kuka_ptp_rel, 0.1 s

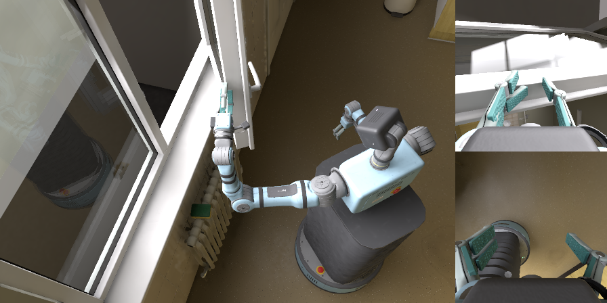R joints 23 3 68 0 -91 0, 415 -243 696, 0 -5 -100, -2 -100 5, 120. L joints 72 67 93 99 -59 83, 427 388 1483, 84 -48 26, -22 14 97, 46. Torso joints 341. Camera -380 656 2611, 46 -13 -88, -44 -89 -10

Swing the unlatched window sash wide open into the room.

R: PTP_REL {A1 -1.02, A2 -0.23, A3 2.30, A4 -0.35, A5 -0.99, A6 0.15}
L: PTP_REL {A1 0.34, A2 -1.46, A3 2.64, A4 -0.34, A5 -0.32, A6 2.27}
L: GRIP(42.2)
